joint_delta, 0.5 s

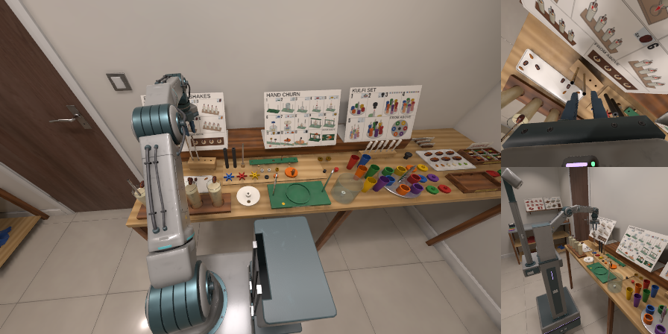R joints 81 48 -2 53 1 79 -37, 149 -651 245, -1 1 -100, -72 -69 0, 24. Torso joints 524. Base. Head -95 47. Camera -83 70 736, -6 -69 -73, -100 8 0

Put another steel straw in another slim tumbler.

R499509499545501446499500 B500500500 E501500
